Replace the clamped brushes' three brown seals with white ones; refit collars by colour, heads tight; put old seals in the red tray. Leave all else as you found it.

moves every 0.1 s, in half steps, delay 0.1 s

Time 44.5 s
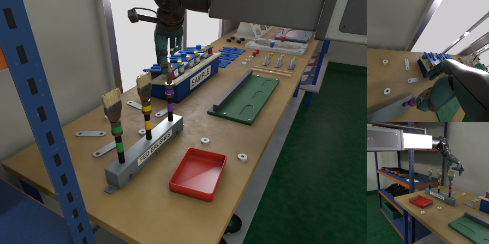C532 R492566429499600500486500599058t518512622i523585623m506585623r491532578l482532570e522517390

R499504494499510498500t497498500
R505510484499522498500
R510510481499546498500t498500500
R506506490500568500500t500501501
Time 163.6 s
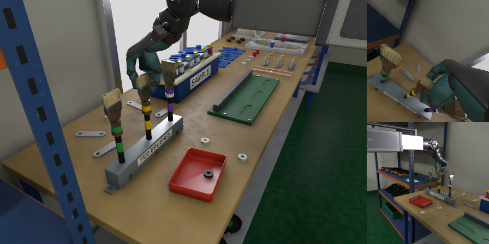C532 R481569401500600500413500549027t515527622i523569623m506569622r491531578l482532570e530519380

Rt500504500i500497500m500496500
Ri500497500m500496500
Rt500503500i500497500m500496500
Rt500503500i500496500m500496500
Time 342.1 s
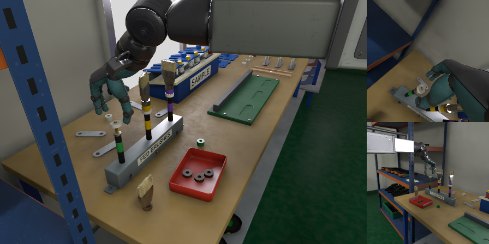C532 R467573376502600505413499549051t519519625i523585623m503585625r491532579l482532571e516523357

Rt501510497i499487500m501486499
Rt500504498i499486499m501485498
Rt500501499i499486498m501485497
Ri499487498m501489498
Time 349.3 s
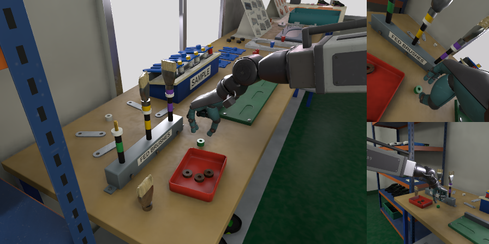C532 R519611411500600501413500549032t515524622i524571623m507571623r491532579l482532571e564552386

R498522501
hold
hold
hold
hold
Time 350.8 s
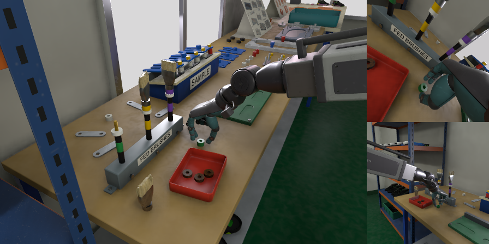C532 R518617411500600501413499549032t515524622i524571623m507571623r491532579l482532571e563558386

R500512500
R498510501500500500500
hold
hold
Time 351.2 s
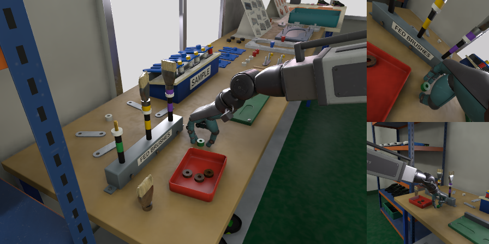C532 R518619411500600500413500549032t515524622i524571623m507571623r491532579l482532571e563560386

hold
Rt500503500i500495500m500497500
Rt500505500i500494500m500495500
Ri500493500m500495500
Rt500504500i500495500m500495500
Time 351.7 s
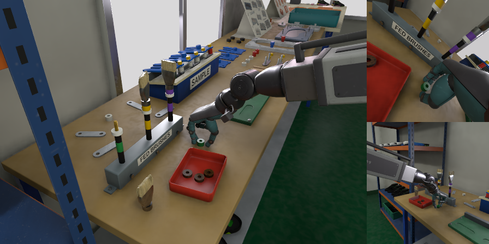C532 R518619411500600500413500549023t515528622i524566623m506567623r491532579l482532571e563560386

Rt500504500m500495500
Rt500499500m500499500
Rt500505498i499496499m500498499r500499498l501500499
Rt501509497i499494499m500496498r500499496l501500497
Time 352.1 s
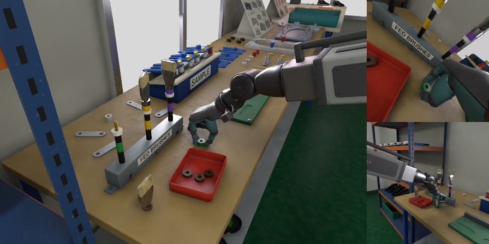C532 R518619411500600500413500549018t515530622i524562623m507564623r491532579l482532570e563560386

Rt501512496i499493498m499494498l502499496
Rt501511497r500499496l502499496
Rr500499496l502499496
Rm500495498r500499496l501499496
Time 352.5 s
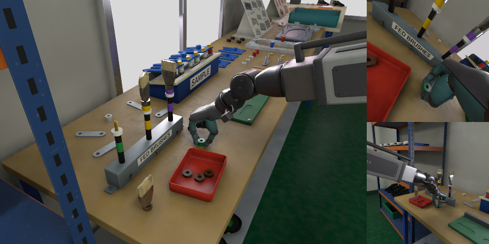C532 R518619411500600500413500549014t515532621i524560622m506563622r491530575l484531565e563560386

Ri499495499r500499496l501499496
Rr500499496l501499496
Rr500499496
R501490502r500499496l500500498
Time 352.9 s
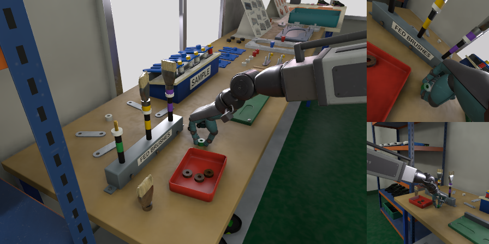C532 R518619411500600500413500549014t515532621i524561622m506563622r491529571l484530560e563560386

R501474502r500499496l500501499
R498450496
R494430489r500500496l500501499
R486418478
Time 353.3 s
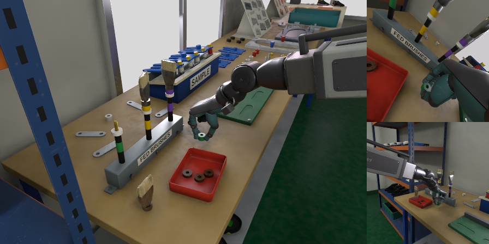C532 R518609410500600500413500549014t515532621i524561622m506563622r492528567l484530558e563552385

R479414461
R472414449r500500497
R468416442
R462420443
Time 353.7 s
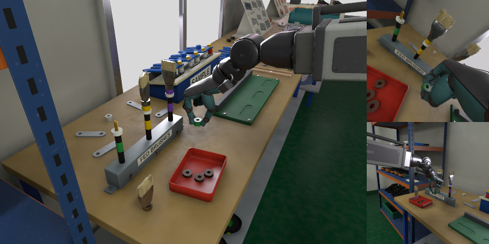C532 R513591400500600501413500549014t515532621i524561622m506563622r492528566l483531557e560537376

R456422444
R447424449
R440426453
R432428460
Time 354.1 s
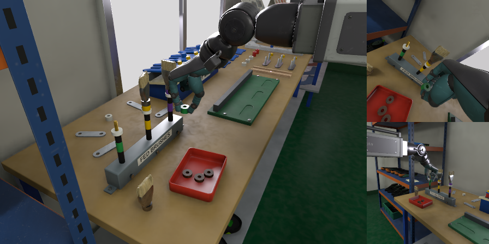C532 R502575389500600501413500550014t515532621i524561622m506563622r492528565l483531557e551524368

R426430465
R422434470
R420438475
R414442476
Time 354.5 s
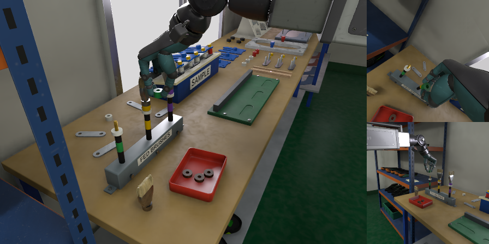C532 R489562382500600501413500550014t515532621i524560622m506563622r492528565l483531557e540515364

R411450478
R418472479
R434498484
R456530490t500510497r500501497
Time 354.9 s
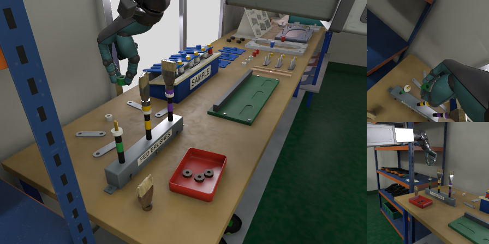C532 R470555377500600500413500550014t515532621i524561622m506563622r492528565l483531557e520507360

R477560496
R493572499
R499568503
R501554502
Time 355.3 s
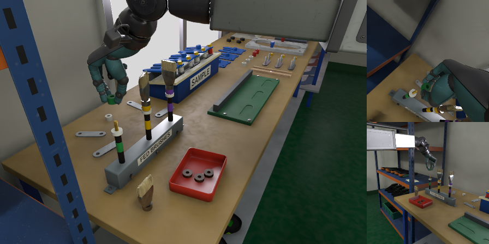C532 R467566376500600500413500549014t515532621i524560622m506563622r492529564l483531557e517515359

R502542504
R501526502
hold
hold
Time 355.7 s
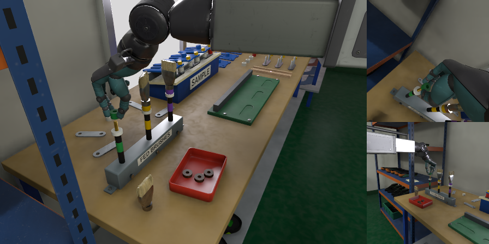C532 R467574376500600500413500549014t515532621i524560622m506563622r492529564l483531557e517523359

hold
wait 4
R499504503
R499508503
R499510503
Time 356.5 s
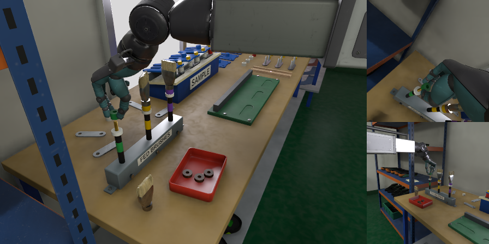C532 R467574376500600500413500549014t515532621i524560622m506563622r492529564l483531557e517523359

R499510503
R499510503
R499510503
R499510503
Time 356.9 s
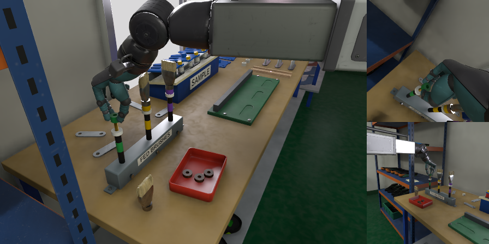C532 R467576376500600500413500549014t515532621i524560622m506563622r492529564l483531557e517525359

hold
R501504502
hold
hold
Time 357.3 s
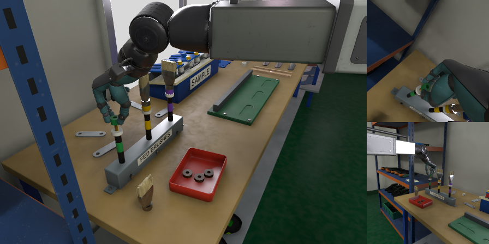C532 R466577376500600500413500549014t515532621i524560622m506563622r492529564l483531557e517526359

hold
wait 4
R500506504
R500514504
R501518502
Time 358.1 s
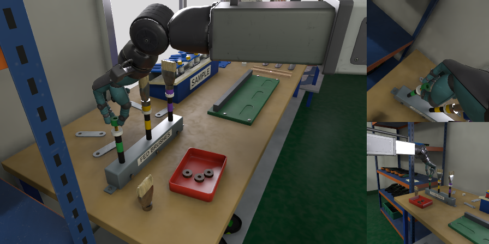C532 R466579376500600500413500549014t515532621i524561622m506563622r492529564l483531557e517528359

R501518502
R501516502
R499512503
hold
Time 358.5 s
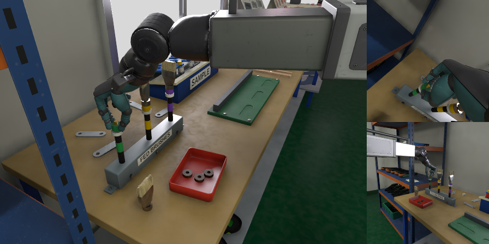C532 R467582376500600500413500549014t515532621i524561622m506563622r492529564l483531557e517530359

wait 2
Rt500505499i499497499m500497499r500500499l501500500
Rt500499500i500499500m500499500r500500499l499500500
Ri500501500m500501500r499500500l500500501
Ri500501500m500501500r499500500l500500501
Rt500500499i500501500m500502500r500501500l501500500
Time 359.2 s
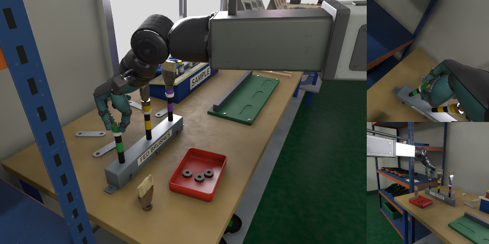C532 R466582376500600500413500549017t515530622i524562623m506564623r492529564l482531557e517530359

Rt500499500i500501500r501500500
Rt500495500i500506500m500505500l501500501
Rt500494500i500509499m500506500r500500503l500499505
Rt500495500i500507500r499500503l500501509
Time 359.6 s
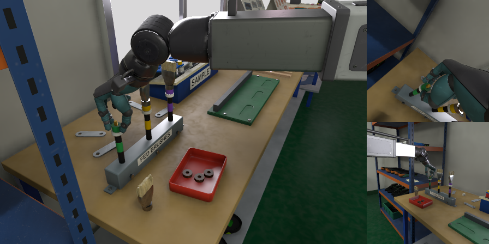C532 R466582376500600500413500549026t515527621i524567623m506569623r493529566l483530558e517531359

Rr499501509l500500506
Rl500502509
Rr499502506
R501492502r500501503
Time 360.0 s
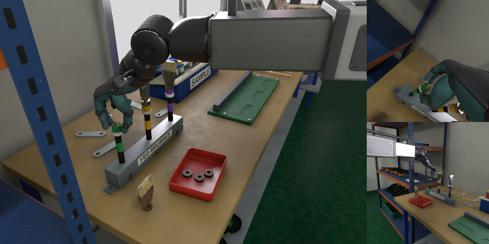C532 R466582376500600500413500549032t514524621i524571623m506571623r492530574l482531566e517531359

R501476502500498500500r500501503
R503460501l500501502
R504448500500496500500
R511452487
